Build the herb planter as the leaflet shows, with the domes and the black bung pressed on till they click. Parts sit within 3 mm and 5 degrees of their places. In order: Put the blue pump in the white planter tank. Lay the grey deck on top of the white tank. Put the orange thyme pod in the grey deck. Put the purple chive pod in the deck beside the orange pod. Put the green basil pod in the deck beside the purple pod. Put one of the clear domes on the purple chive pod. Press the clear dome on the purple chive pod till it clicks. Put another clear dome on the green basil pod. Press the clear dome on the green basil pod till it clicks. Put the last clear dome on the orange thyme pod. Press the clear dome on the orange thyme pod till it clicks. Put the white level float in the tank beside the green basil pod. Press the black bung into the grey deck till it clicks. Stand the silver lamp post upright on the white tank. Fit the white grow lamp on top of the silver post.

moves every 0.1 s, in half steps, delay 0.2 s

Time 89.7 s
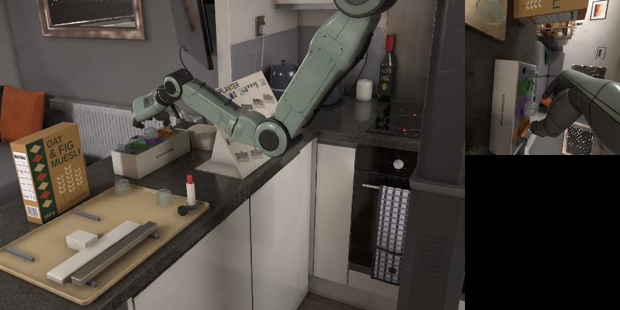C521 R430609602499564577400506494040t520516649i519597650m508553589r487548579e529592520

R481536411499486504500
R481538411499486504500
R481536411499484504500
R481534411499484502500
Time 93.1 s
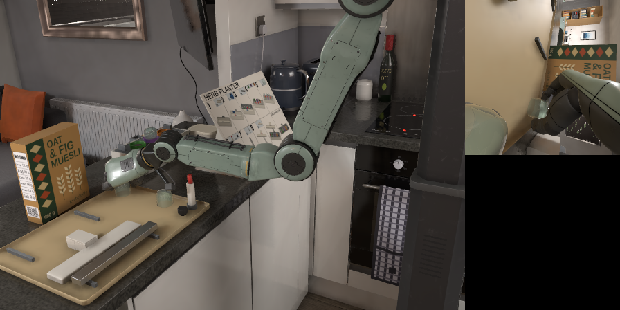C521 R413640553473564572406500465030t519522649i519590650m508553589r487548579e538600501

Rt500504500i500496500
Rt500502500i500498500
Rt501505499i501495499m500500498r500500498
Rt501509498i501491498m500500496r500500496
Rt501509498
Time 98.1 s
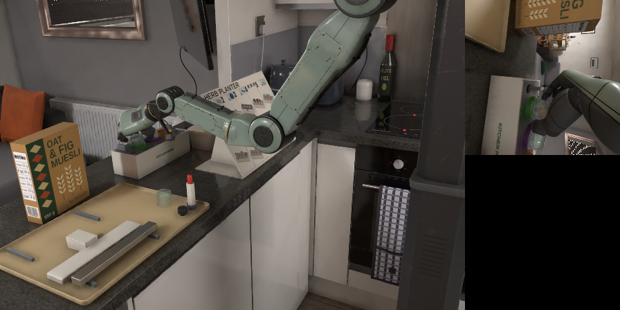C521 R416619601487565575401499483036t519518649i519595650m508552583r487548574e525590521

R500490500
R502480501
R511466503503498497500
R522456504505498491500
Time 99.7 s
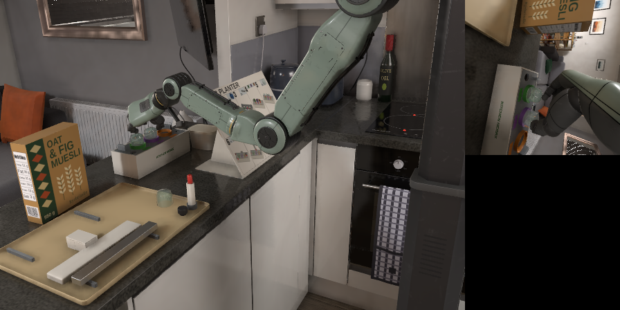C521 R425612603491564577402508483036t520518649i519593650m507552589r487548580e527591521

R502546507495502488500i502502501
R500544506i502502501
R501528502
R501512502i503503501
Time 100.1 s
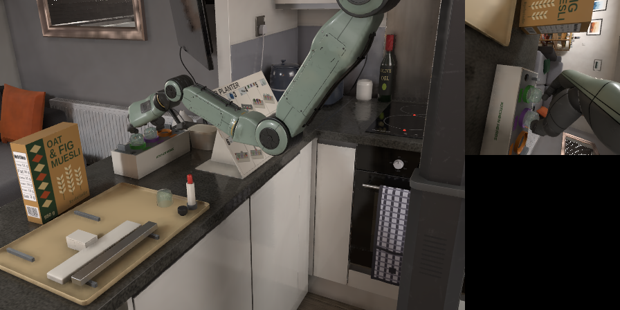C521 R426612603490563577402505483036t520518649i519594649m507553589r487548580e528591521

R499494502i503502501
R500478500
R499480498
Ri499499500
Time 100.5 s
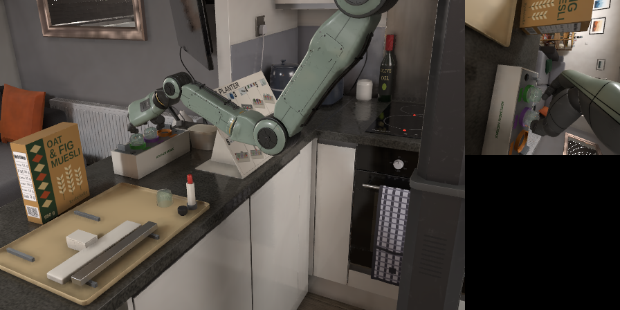C521 R426611603492565576402508483037t520518649i520595650m507553589r487548580e527591521

hold
R499500502
R499500502i499499500
hold
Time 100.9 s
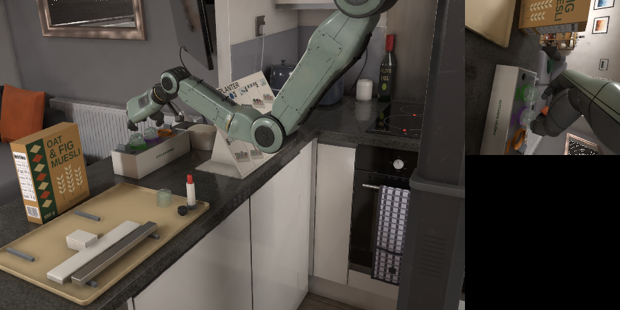C521 R426608603494565576402511483038t520518649i520596650m507553589r487548580e526590522

R502498494t500497500i500502500
R503496484500504500500i500502500
R503496468499506502500
R503498449499506502500
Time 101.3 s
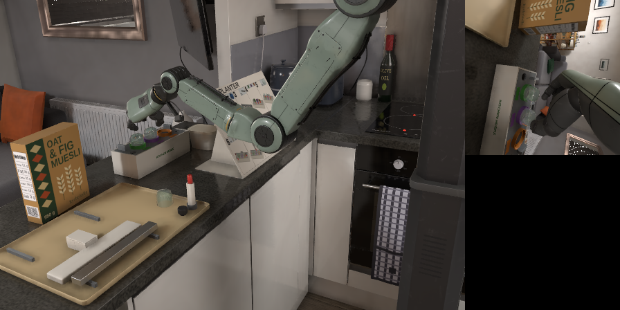C521 R426608603494565576402511483038t520517649i520595650m507553589r487548580e526590521

R506498431499508502500
R512502412499510504500
R519508403499510504500
R522516400499510502500
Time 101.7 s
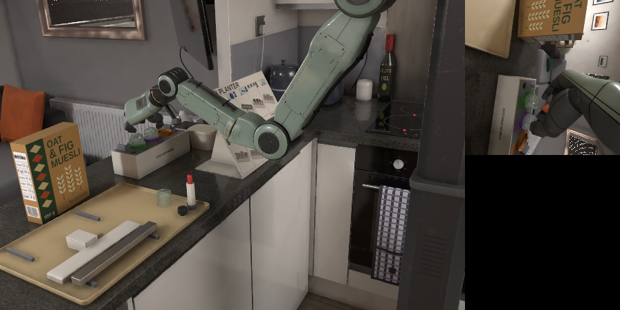C521 R427608592497565576401509488041t520515649i520597650m507553589r487548580e528593515

R524522401499510502500
R525528403499508504500
R529532404501506504500
R533534405
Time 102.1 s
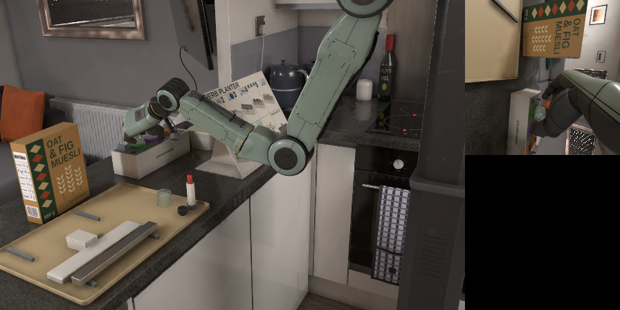C521 R432611569501566575400506496041t520515649i520597650m507553589r487548580e536599503

R534534408501502502500
R536536408501502504500
R537536413
R535532419501500502500
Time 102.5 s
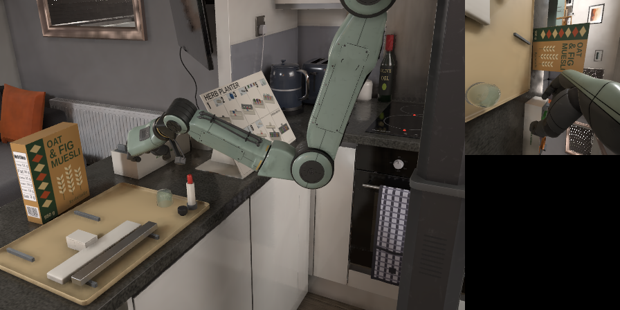C521 R439618548501565576400503499041t520515649i520597650m507553589r487548580e549603495

R529528431501500502500
R523520452
R514514475500500500500
R504512493
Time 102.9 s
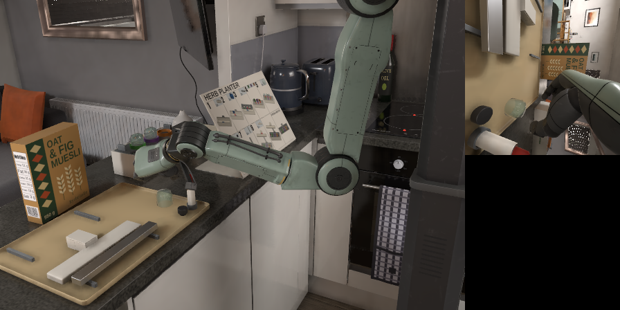C521 R446625530499564577400500499041t520515649i520597650m507553589r487548580e560605490

R499508502
hold
hold
hold
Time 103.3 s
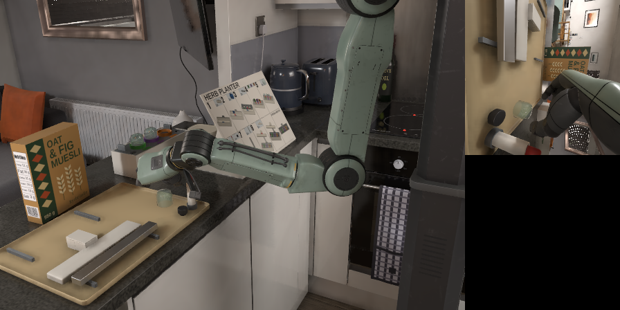C521 R448627527499564577400500499041t520515649i520597650m507553589r487548580e563606490

R501508504
R500518508
R500528515
R498536520
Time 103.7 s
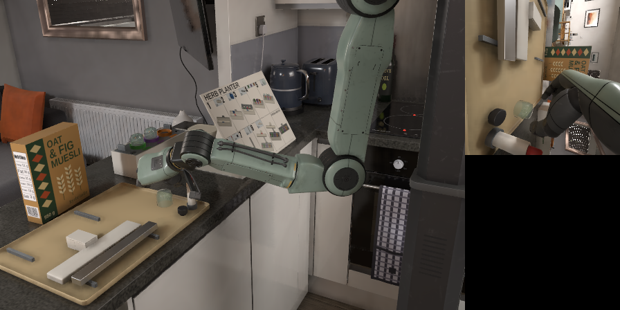C521 R448629528499564577400500499041t520515649i520597650m507553589r487548580e563606490

R500540521
R501538519
R500528515
R499516510
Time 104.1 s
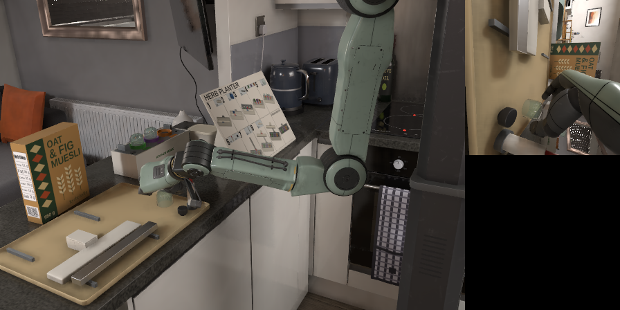C521 R448637532500564577400500499041t520515649i520597650m507553589r487548580e564606491

R501508504
hold
hold
hold
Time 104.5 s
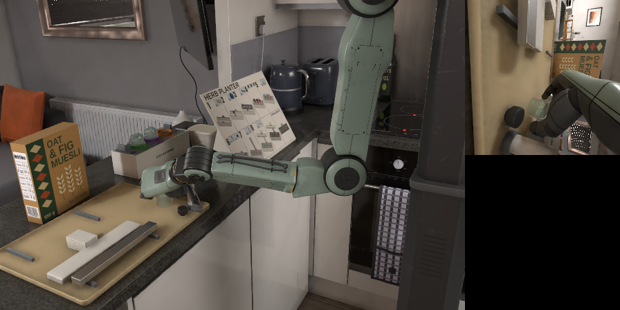C521 R448640534499564577400500499041t520515649i520597650m507553589r487548580e564606491

Rt500504500i500497500
Rt500506500i500495500
hold
Rt500504500i500495500
Rt500504500i500495500
Ri500494500
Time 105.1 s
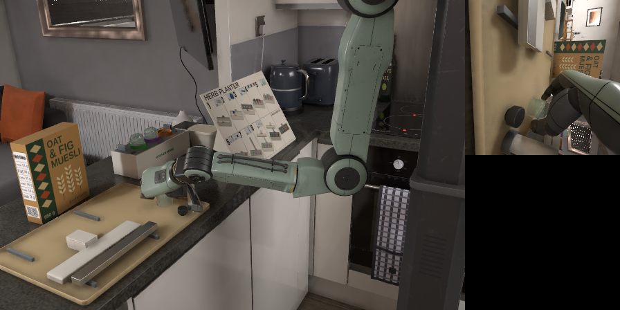C521 R448640534499564577400500499034t520520649i520593650m507553589r487548580e564606491

Rt500504500i500494500
Rt500504500i500494500
Rt500499500i500498500
Rt500503499i500495499m500500499r500500499
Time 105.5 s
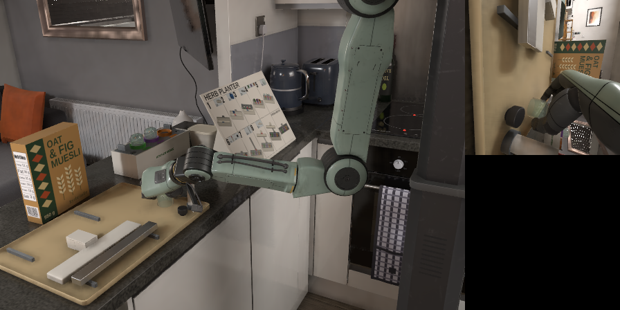C521 R448640534499564577400500499027t519524649i520587650m507552589r487548580e564606491

Rt501508499i501491498m501500496r500500497
Rt501511498i501490498r500500496
Rm500500496r500500496
Rt501511498i501490498m500500496r500500496
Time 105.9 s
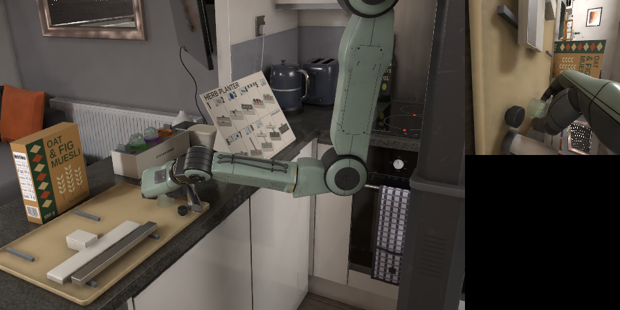C521 R448640534499564577400500499026t520524649i520585650m508553587r487548578e564606491

R500494500m500500496r500500497
R500484500m500500496r500501497
R495474509500502500500m500500496r500501497
R488468526500506500500
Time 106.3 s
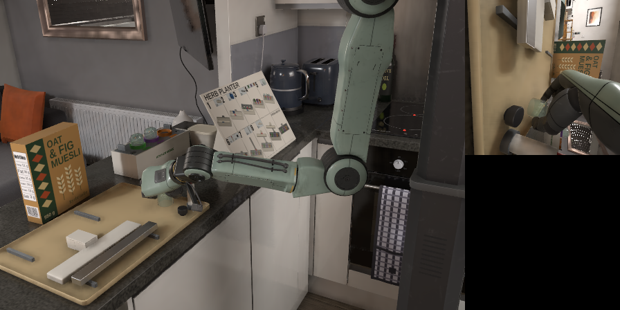C521 R448639534499564577400500499025t520525648i520585650m508553582r487548573e564606491

R484462547500512500500t500510499m500500497r500501497
R480456567500514500500
R480452582500516500500m500501498r500501498
R482452587500516500500
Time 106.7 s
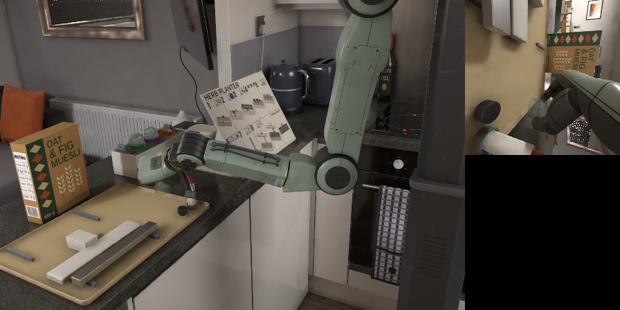C521 R445631541504564576400500505025t520525648i520585650m508553577r487550569e560605491

R486452590500516500500m500501499r500502499
R489454591500516500500
R493456592500516500500
R495458593502514501500
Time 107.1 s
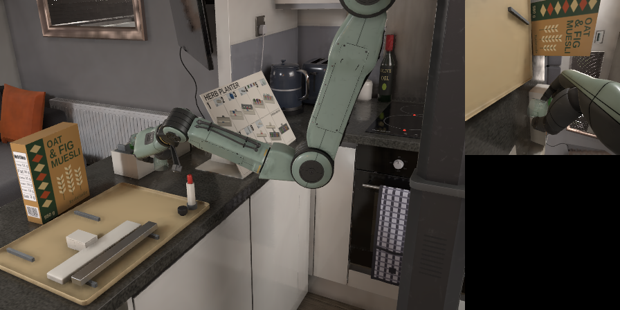C521 R442621561513565575402500517025t519525649i520585650m508554576r487551568e547603496

R497460593502514501500
R499464594500514500500
R498468596500512500500
R498474598502510501500
